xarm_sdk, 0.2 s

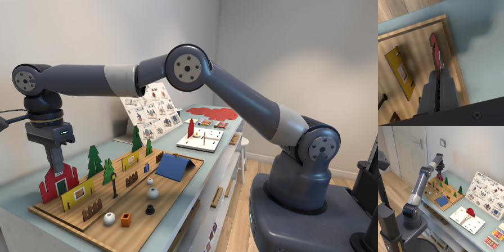R 687 203 97, 0 0 -100, 99 -13 0, 3. Base. Camera 244 523 356, 25 -92 -30, -96 -27 3
arm.set_servo_cartesian([687.1, 203.0, 97.1, -180.0, 0.2, 82.5])
arm.set_gripper_position(19)
base.move(0.0, 0.0, 0.0)

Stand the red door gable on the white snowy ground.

arm.set_servo_cartesian([687.7, 203.1, 99.5, -180.1, 0.2, 82.4])
arm.set_gripper_position(0)
base.move(0.1, 0.2, 0.0)
